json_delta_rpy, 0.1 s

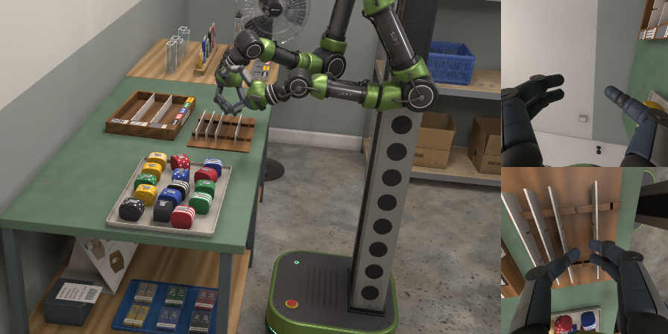R 431 31 81, -10 0 -99, -99 -4 10, 12, tips 0 -15 145, 12 14 146, -12 14 146. L 441 222 234, 98 -6 16, 17 11 -98, 55, tips 0 37 135, 12 -35 135, -12 -36 136. Base. Camera 158 1987 845, 9 -89 -44, -99 -13 7

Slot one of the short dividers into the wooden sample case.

{"right": {"position": {"x": -2.4, "y": 0.3, "z": -2.5}, "grip": 0.10}}
